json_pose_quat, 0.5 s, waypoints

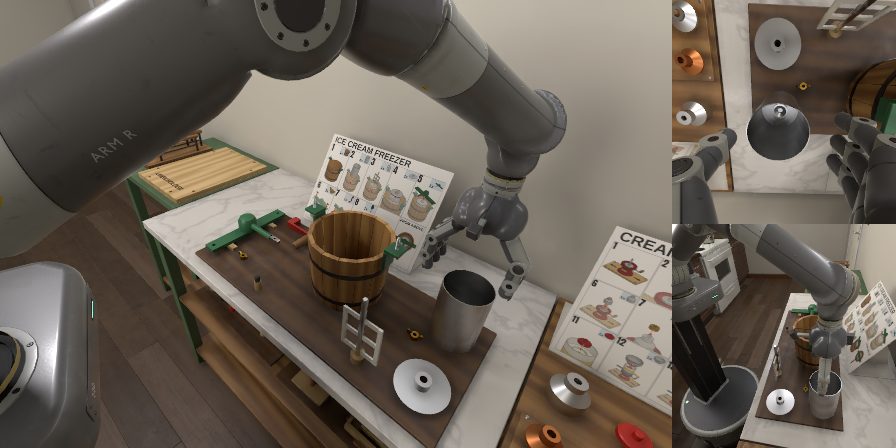R 755 -59 210, -2 0 -100, -28 96 1, 120, tips 0 -72 176, 30 70 178, 0 70 178, -30 70 178. Base. Camera 274 -313 627, 46 69 -56, 85 -53 4
{"arm": {"position": [0.755, -0.059, 0.210], "rotation": [0.007, 0.143, -0.990, -0.003], "gripper": 0.120, "thumb": [0.000, -0.072, 0.176], "index": [0.030, 0.070, 0.178], "middle": [0.000, 0.070, 0.178], "ring": [-0.030, 0.070, 0.178]}, "base": [0.000, 0.000, 0.000]}

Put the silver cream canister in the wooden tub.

{"arm": {"position": [0.770, -0.064, 0.200], "rotation": [-0.001, 0.151, -0.989, 0.001], "thumb": [0.000, -0.073, 0.176], "index": [0.030, 0.071, 0.178], "middle": [0.000, 0.071, 0.178], "ring": [-0.030, 0.071, 0.178]}}
